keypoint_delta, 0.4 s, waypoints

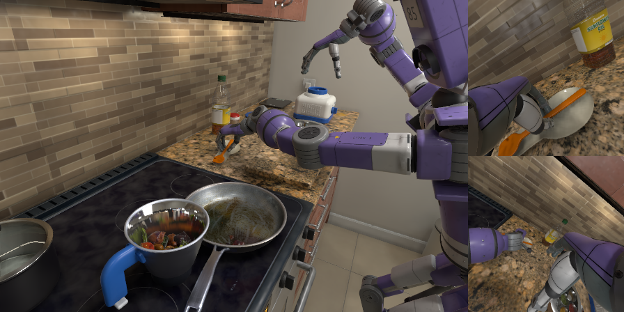R 297 132 962, 0 100 0, -82 0 57, 96, tips 15 -12 123, 21 106 124, 4 106 125, -13 107 122. L -11 452 1037, -20 96 19, 89 26 -37, 8, tips 15 -36 124, 21 -60 125, 4 -58 125, -13 -56 121. Camera 1389, 2 43 90, 100 -4 0

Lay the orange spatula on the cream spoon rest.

R500500500 L499504501493498502508502495t499493498i500504499m500501499r500502500
